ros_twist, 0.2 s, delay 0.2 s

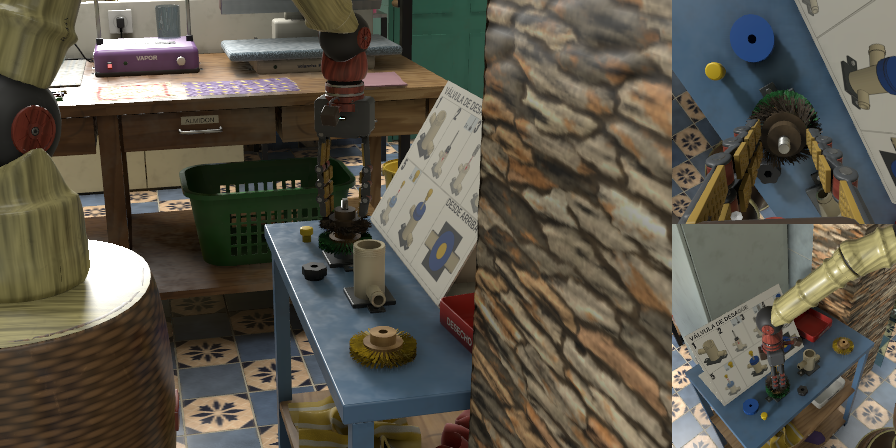R 494 428 103, -1 -1 -100, 91 -42 0, 49. Camera 229 -1057 588, 16 93 -33, 99 -17 -1

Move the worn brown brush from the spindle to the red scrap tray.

twist: {linear: {x: 0.000, y: 0.000, z: 0.000}, angular: {x: 0.00, y: 0.00, z: 0.00}}
gripper: {position: 0.022}
